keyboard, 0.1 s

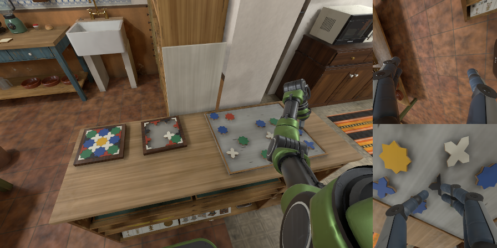R 549 640 565, -1 100 1, -80 -2 60, 24, tips 0 -21 146, 12 20 147, -12 20 147. L -509 849 -52, -44 90 4, 89 44 -9, 126, tips 0 75 145, 12 -74 147, -12 -74 146. Base. Head -12 47. Camera 1499, 0 73 68, 100 0 0

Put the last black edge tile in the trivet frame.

R> a1
